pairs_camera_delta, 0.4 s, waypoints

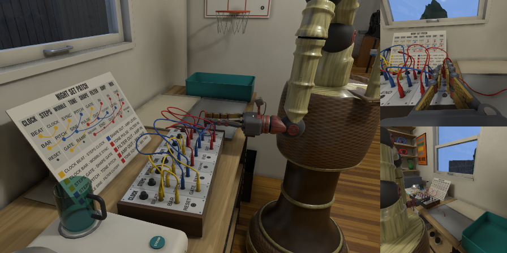R 69 -25 911, -97 -9 21, 23 -42 88, 8. Base. Camera 1318, 0 -91 -42

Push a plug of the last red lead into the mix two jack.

position x=+0 y=+2 z=+2 rotation rx=+0.0 ry=-0.2 rz=+0.2 grip=-8 | base forward=+0 left=+0 turn_left=+0.0
